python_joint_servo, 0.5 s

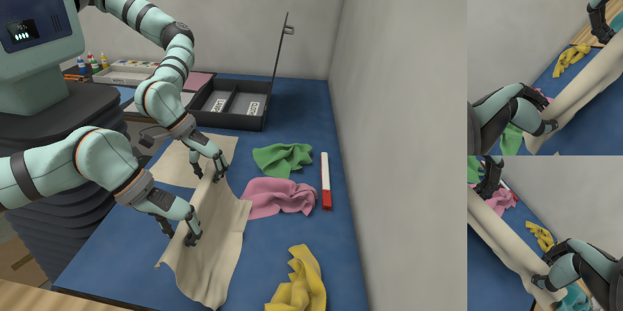R joints 27 49 -38 106 47 -78 70, 488 -244 122, 3 0 -100, 100 3 3, 22, tips 14 23 104, 18 57 105, 3 57 105. L joints 66 11 -77 79 53 -95 117, 482 -73 122, 2 0 -100, -100 -3 -2, 22, tips 12 -23 104, 18 -57 105, 3 -57 105. Torso joints 355. Base. Camera 662 -528 527, -21 79 -58, 97 25 0
right.servo_j([0.467, 0.848, -0.656, 1.858, 0.828, -1.358, 1.227])
right.gripper.move(0.022)
right.move_thumb(0.014, 0.023, 0.104)
right.move_index(0.018, 0.057, 0.105)
right.move_middle(0.003, 0.057, 0.105)
left.servo_j([1.143, 0.187, -1.341, 1.378, 0.933, -1.653, 2.049])
left.gripper.move(0.022)
left.move_thumb(0.012, -0.023, 0.104)
left.move_index(0.018, -0.057, 0.105)
left.move_middle(0.003, -0.057, 0.105)
torso.move(0.355)
base.move(0.000, 0.000, 0.000)

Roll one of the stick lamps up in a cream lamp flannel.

right.servo_j([0.443, 0.958, -0.584, 2.106, 0.982, -1.562, 1.364])
right.gripper.move(0.007)
right.move_thumb(0.014, 0.036, 0.101)
right.move_index(0.018, 0.048, 0.102)
right.move_middle(0.004, 0.053, 0.103)
left.servo_j([1.158, 0.232, -1.262, 1.632, 1.103, -1.970, 2.217])
left.gripper.move(0.007)
left.move_thumb(0.014, -0.037, 0.100)
left.move_index(0.018, -0.049, 0.103)
left.move_middle(0.003, -0.053, 0.103)
